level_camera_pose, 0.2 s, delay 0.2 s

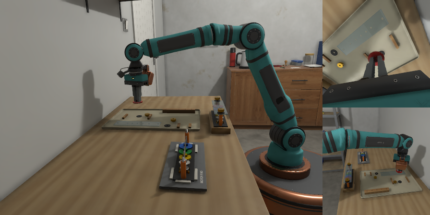R -128 256 1062, 0 100 1, -84 0 54, 10. Camera 1160, -1 27 96, 100 5 0
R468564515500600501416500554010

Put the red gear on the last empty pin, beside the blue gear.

R481564489500600500416500554000
